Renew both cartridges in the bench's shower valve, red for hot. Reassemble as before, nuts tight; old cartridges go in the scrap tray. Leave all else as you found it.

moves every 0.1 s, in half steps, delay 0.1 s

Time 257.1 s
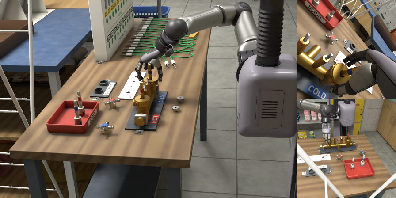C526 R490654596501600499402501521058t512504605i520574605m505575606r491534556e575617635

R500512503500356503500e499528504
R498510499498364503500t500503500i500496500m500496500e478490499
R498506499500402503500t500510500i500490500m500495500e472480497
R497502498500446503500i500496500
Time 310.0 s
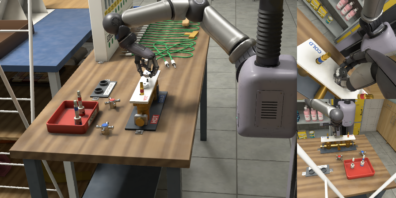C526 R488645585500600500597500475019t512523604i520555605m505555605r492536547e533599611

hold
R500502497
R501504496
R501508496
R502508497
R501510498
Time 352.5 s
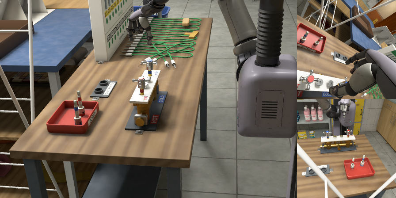C526 R485609567500600500424500565041t513502604i512576605m506536562r492534555e555580605

hold
hold
hold
hold
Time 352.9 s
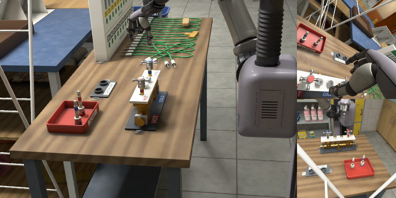C526 R485609566500600500424500565041t513502604i512576605m506536563r492534555e555579605

hold
hold
hold
hold
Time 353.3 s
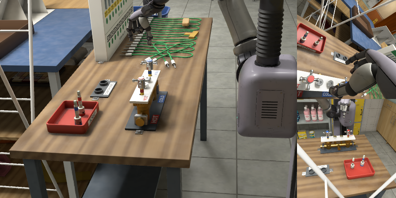C526 R485609566500600500424500565041t513502604i512576605m506536563r492534555e555579605

done
